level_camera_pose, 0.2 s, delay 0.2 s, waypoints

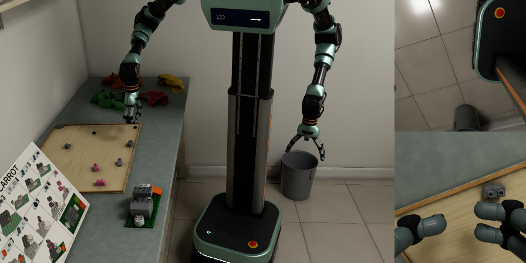R -290 777 1498, -1 100 -2, -31 -2 -95, 24, tips 0 -21 130, 12 20 130, -12 20 130. L 454 893 1400, 0 100 0, -92 0 38, 126, tips 0 75 145, 12 -74 147, -12 -74 147. Base. Camera 1681, -1 49 87, 100 2 0
R427694625499600498469498405024t500500500i500500500m500500500 L613723600500600500408500538126t500500500i500500500m500500500 B500500500

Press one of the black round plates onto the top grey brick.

R423703646499600499470498405024t500500499m500501500
